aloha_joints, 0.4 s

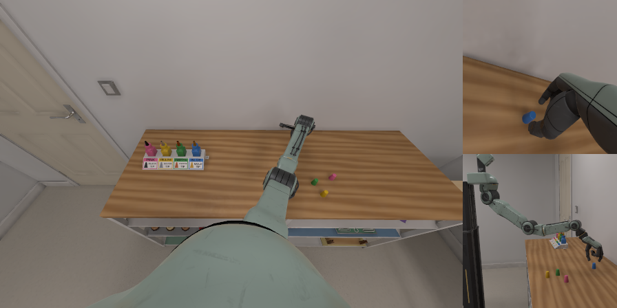R joints 25 50 51 -1 -64 1, 816 -322 68, 0 0 -100, 90 -44 0, 30, tips 19 22 149, 19 90 149, 8 53 90, -13 48 80. Torso joints 663. Base. Head 5 50. Camera 107 6 758, 64 5 -77, 8 -100 0
[0.433, 0.881, 0.884, -0.016, -1.116, 0.018, 0.26, 0.019, 0.022, 0.149, 0.019, 0.090, 0.149, 0.008, 0.053, 0.090, -0.013, 0.048, 0.080, 0.663, 0.000, 0.000, 0.000, 0.080, 0.879]

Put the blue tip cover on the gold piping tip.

[0.432, 0.876, 0.836, -0.017, -1.063, 0.020, 0.15, 0.020, 0.031, 0.149, 0.020, 0.082, 0.150, 0.008, 0.053, 0.089, -0.013, 0.048, 0.080, 0.663, 0.000, 0.000, 0.000, 0.082, 0.880]
